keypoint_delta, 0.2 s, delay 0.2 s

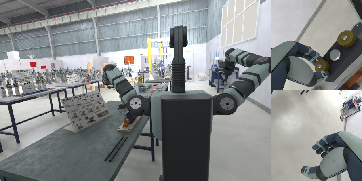R 668 203 1078, 1 100 1, 34 -1 94, 40, tips 12 13 104, 18 66 105, 4 66 105, -10 67 102. L -101 294 1107, 1 100 1, -93 0 37, 20, tips 13 -24 104, 19 -57 106, 4 -56 105, -9 -36 47. Base. Camera 518, -1 19 98, 100 6 0

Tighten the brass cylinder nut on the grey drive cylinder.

R500500500498500497501500505t500501500i500500500m500500500r500500500 L501500501514500501480501499t505470487i498521492m500515493r500500500
